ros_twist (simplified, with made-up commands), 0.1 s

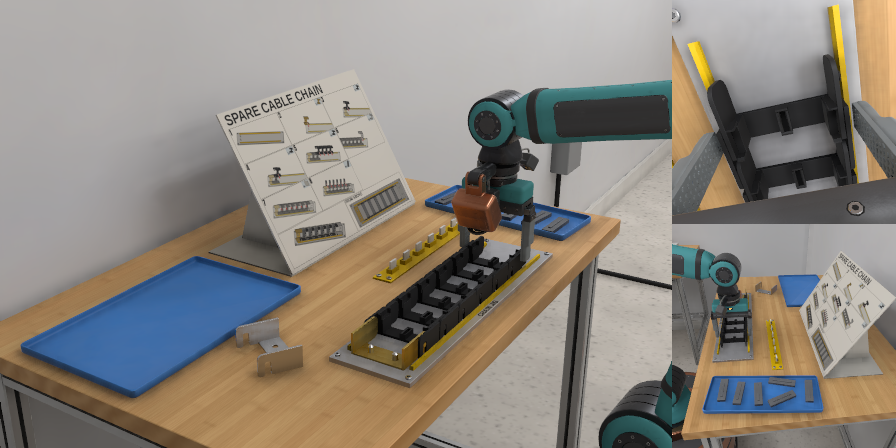R 358 54 895, 0 -1 -100, -97 -24 0, 101. Camera -521 1189 1504, 70 -61 -37, -67 -75 -2

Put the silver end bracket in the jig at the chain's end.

twist: {linear: {x: 0.009, y: 0.085, z: 0.094}, angular: {x: 0.00, y: 0.02, z: -0.04}}
gripper: {position: 0.101}
